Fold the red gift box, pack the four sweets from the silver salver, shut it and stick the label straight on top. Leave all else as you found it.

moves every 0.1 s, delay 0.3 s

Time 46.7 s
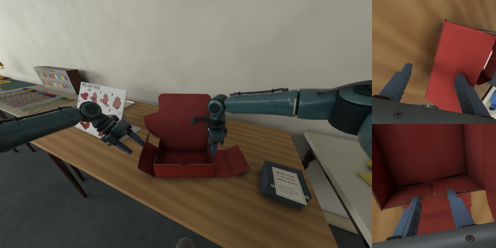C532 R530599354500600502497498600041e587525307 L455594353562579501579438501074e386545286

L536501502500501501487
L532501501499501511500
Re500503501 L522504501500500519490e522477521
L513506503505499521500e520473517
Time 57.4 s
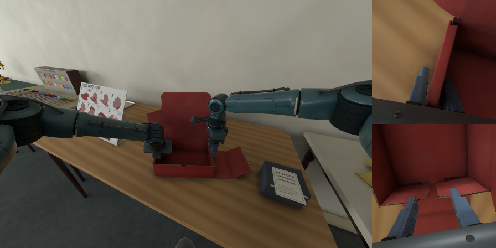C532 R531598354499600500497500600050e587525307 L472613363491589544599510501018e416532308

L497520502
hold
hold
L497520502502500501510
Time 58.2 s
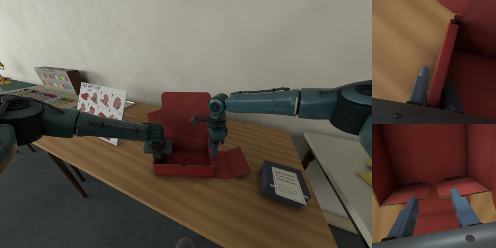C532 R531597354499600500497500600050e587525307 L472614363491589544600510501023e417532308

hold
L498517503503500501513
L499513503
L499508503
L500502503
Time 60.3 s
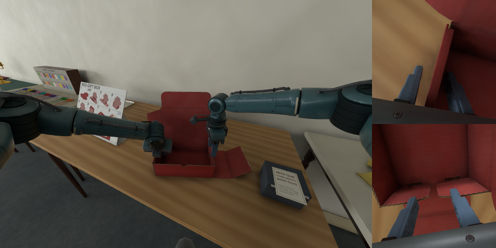C532 R531597353500600500497500600050e587524307 L472611363490588546599511501036e417530307

R519492498497527504460e517494491 L499508500
R523498498496532505462e520498490 L499508500
R523500499495533505500 L499508500
R523501499495533504500
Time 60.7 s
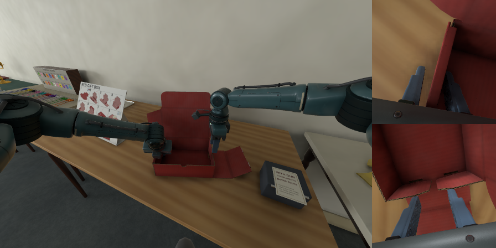C532 R533593353499600499510501600038e589522305 L471613363490588546599511501029e417531307

R523501499496533504500
R523500499496533504500e521500486
R523500499496533505500e519498486
R523501500496533505500
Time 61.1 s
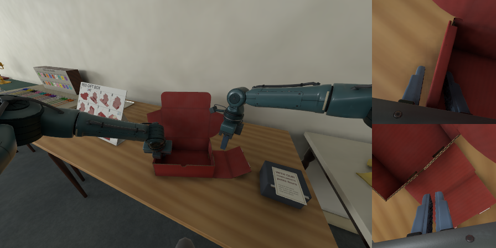C532 R545592352489599495561511579000e601523299 L471613363490589545599511501029e417531307

R524502500495532505500
R528504500495532507500
R531508500495531509500
R536518499495522514500e526517477
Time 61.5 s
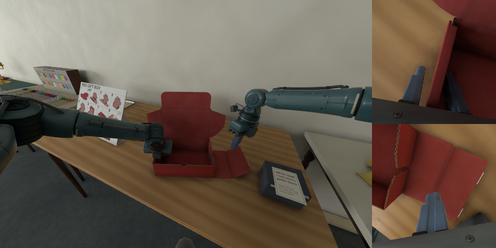C532 R555592351480598497590520538000e610523292 L471613363490589545599511501029e417531308

R537527499497513517500
R525533500499506515500
R509535501501502511500
R496530501
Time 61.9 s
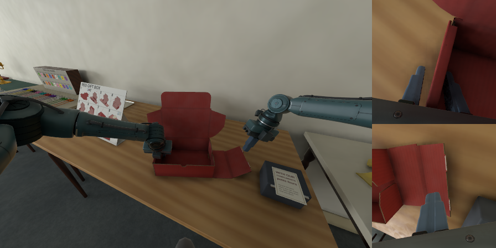C532 R567596351465594500594535502000e618528285 L472613363490589545599511501029e417531308

R491522501500500501500
R493512501
R497504501
hold
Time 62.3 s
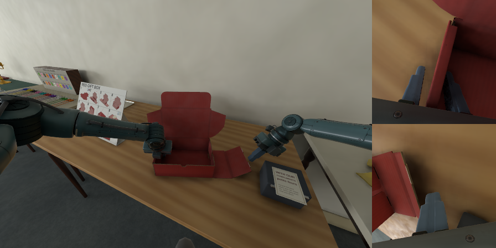C532 R572611351450587503586550496000e622539283 L471613363490589545599511501029e416531307

hold
R493497500500499500514
R486492500500499500528
R484480500500500500500e497489503
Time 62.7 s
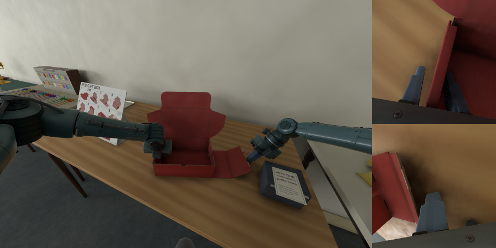C532 R571613351450587503587550496000e622539283 L471613363490589545599511501029e417531307

R484471500500500500536e498484500
R481469501500500502500e498487500
R477472502500500504532e497491502
R472479502500500507500e496495504
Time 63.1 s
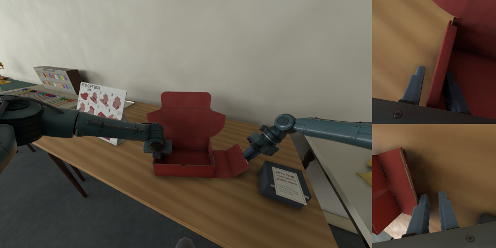C532 R565604351450587502587550497024e621535284 L471613363490589545599511501029e417531308

R469487502500500509528
R468495502500500509500
R469502502500500509514
R472507502500500510500
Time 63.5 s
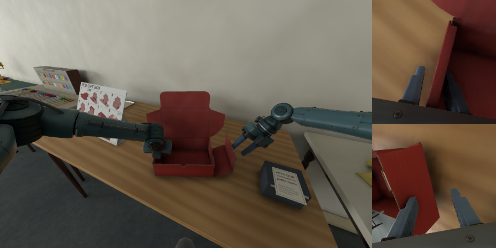C532 R553595351442582503582558497060e619533285 L471613363490589545599510501029e416532308

R475510502500500509487
R470507502e489503512
R464501502500500499484e482492517
R468501502500499489500
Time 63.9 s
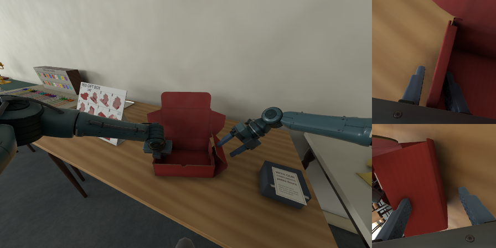C532 R541597352431573503573569497074e617538289 L471613363490589545599511501029e416532308

R479504502500500481490
R488506503504501479500
R493507505508501479491
R498509507511502477500e471472510
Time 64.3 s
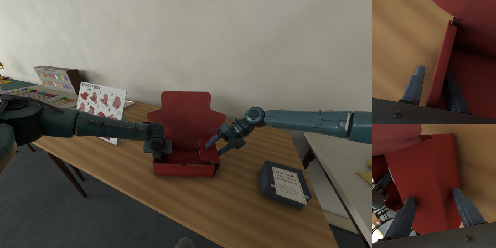C532 R528597352442582503582558497050e607530297 L472613363490589545599511501029e417531307

R499509508512503475490e471481511
R502511509512504476500e473491511
R503511510513505479490e476497510
R506511509512505482500e480501509
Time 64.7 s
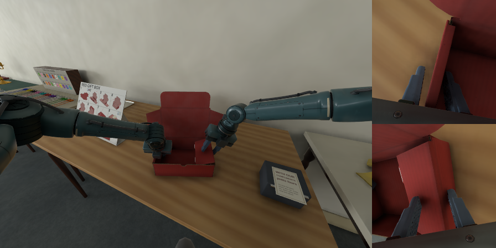C532 R527600354470594515595531500039e598520300 L471613363490589545599511501029e417532308

R505511508511505486512e485505508
R504513506511504491500e491510507
R503514504510503494500e496514506
R504514501506503494500e494512506
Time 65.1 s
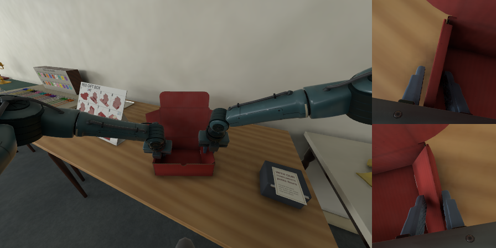C532 R528603358500594534600501497025e587518305 L471613363490589545599511501029e417532308

R506514500502503494489
R508513500500502496500
R509511500
R508508500498501498500
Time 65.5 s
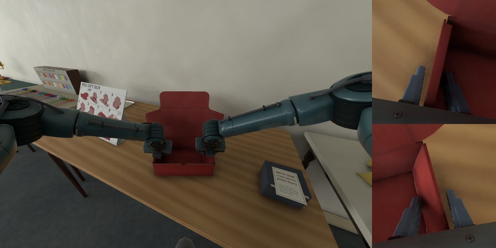C532 R529608359511588546599492491039e583522308 L471613363490589545599511501029e417532308

hold
hold
hold
hold
